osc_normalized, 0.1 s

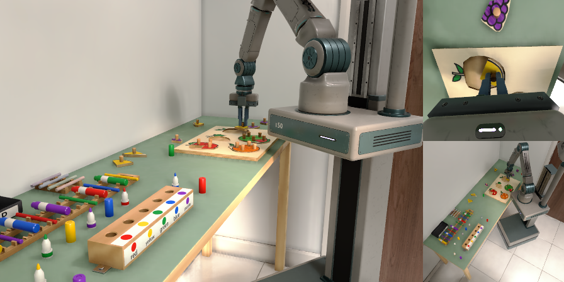R 34 -449 47, 0 0 -100, -66 75 0, 11. Base. Camera 982 878 369, -50 -83 -24, -86 51 1

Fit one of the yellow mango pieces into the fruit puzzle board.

[0.003, 0.003, -0.014, 0.000, 0.000, 0.000, 1.00, 0.000, 0.000, 0.000]
